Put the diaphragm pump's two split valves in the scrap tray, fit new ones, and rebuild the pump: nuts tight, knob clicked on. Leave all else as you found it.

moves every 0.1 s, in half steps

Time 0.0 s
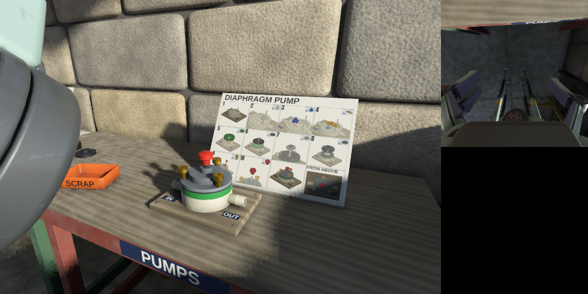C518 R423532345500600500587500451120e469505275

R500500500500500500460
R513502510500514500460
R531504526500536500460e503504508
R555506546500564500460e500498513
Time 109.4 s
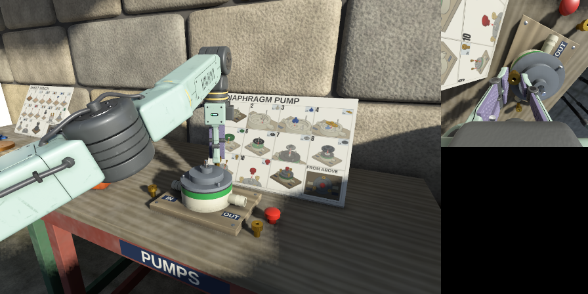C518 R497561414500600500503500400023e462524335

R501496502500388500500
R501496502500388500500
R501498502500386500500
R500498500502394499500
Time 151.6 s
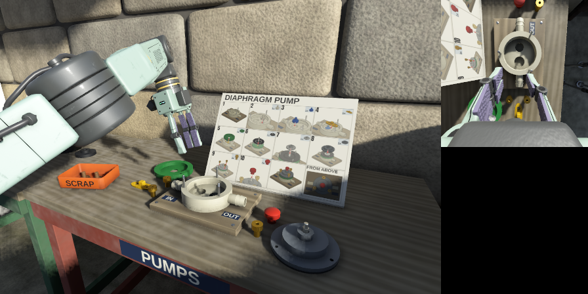C518 R477552412528595486455500411046e457510332

B520517500
B527523500
B533528500
B538532500
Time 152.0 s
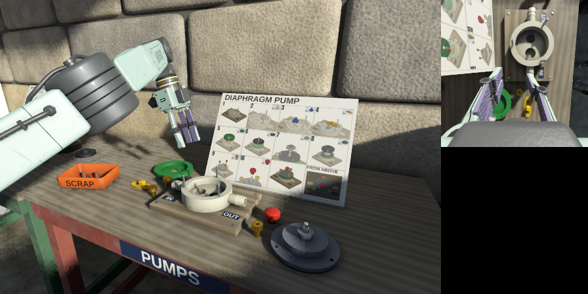C518 R474552426528595486455500411046e454510346

B543536500
B547539500
B549542500
B551543500
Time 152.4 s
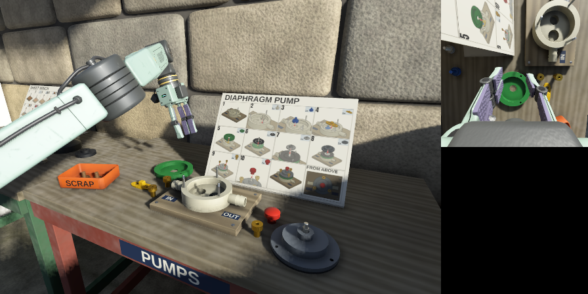C518 R470552450528595486455500411046e450510370

B552545499
B551544499
B550543500
B550542500
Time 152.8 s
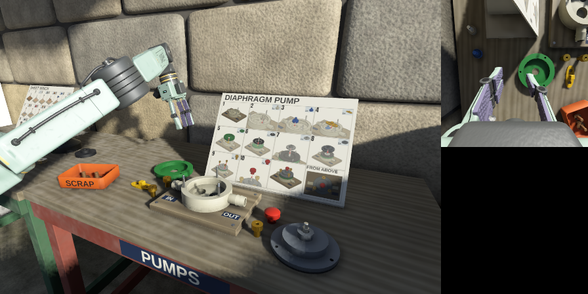C518 R464552477528595486455500411046e444510397

B547540500
B542535500
B538532500
B532527500
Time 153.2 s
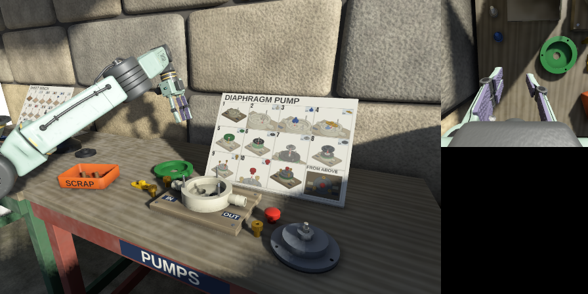C518 R460552501528595486455500411046e440510421

B527523500
B521517500
B514512500
B506506500
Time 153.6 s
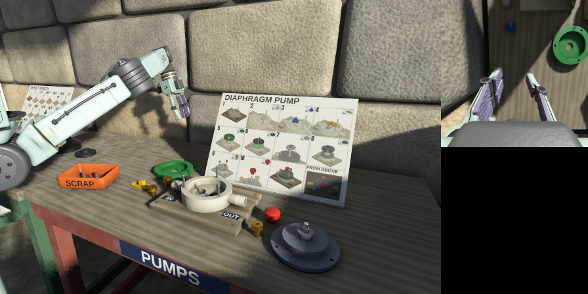C518 R458553513528595486455500411046e438510433

R500498497
hold
hold
hold
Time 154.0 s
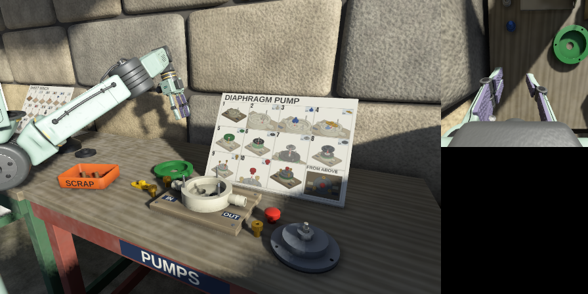C518 R458552513528595486455500411046e438510433

hold
R524508491500504500483
R550518483500508500500
R575530476500510500500
R584532474500512500500
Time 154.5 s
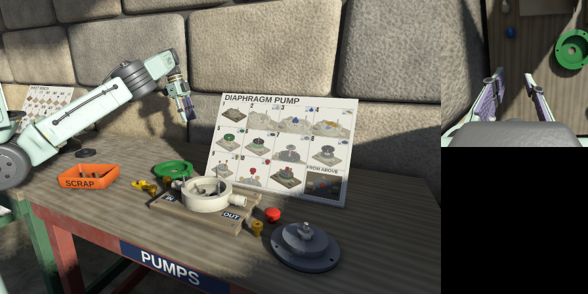C518 R466556510527595485451500413034e440513431

R590534472500512500500
R593534469500512500500
R593534469500512500500
R589534470500512500500
